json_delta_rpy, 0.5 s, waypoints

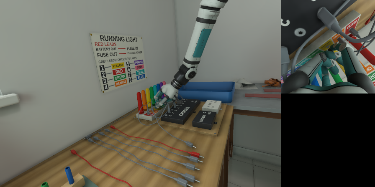R 686 -147 50, 65 23 -72, 74 0 67, 18, tips 0 29 98, 18 -1 146, 6 -9 116, -5 -10 115, -4 1 138. Base. Camera 308 489 319, 59 -77 -24, -80 -58 -13

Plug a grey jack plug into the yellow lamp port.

{"arm": {"position": {"x": -1.6, "y": 1.4, "z": -3.3}, "rotation": {"roll": 0.0, "pitch": 0.1, "yaw": 0.1}, "grip": 0.12, "thumb": {"thumb_x": 0.0, "thumb_y": -1.0, "thumb_z": 1.5}, "index": {"index_x": -8.9, "index_y": -2.0, "index_z": -3.4}, "middle": {"middle_x": -11.0, "middle_y": -1.9, "middle_z": -10.0}, "ring": {"ring_x": 11.1, "ring_y": -0.8, "ring_z": -10.1}, "little": {"little_x": 6.9, "little_y": -0.6, "little_z": -3.9}}, "base": {"forward": 0.0, "left": -0.1, "turn_left": 0.0}}
